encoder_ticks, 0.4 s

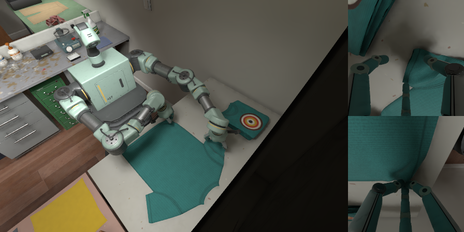R joints 83 -1 -85 106 -129 94 108, 361 170 35, 0 32 -95, -87 47 16, 0, tips 0 -12 146, 3 3 148, -6 1 149. L joints 96 12 -111 38 -123 113 -32, 659 252 45, -6 30 -95, 94 -30 -15, 85, tips 0 51 147, 43 -25 147, -44 -25 146. Torso joints 248. Base. Camera 896 -237 901, -48 39 -78, 69 72 -6
2990,2038,1082,3251,575,3121,3274,0,0,-12,146,3,3,148,-6,1,149,3139,2182,783,2477,652,3338,1687,85,0,51,147,43,-25,147,-44,-25,146,248,0,0,2048

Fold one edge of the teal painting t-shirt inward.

2990,2038,1082,3251,575,3121,3274,51,0,19,125,-36,-20,106,36,-21,105,3159,2223,788,2587,650,3288,1625,86,0,51,147,44,-25,147,-45,-26,146,248,0,0,2048
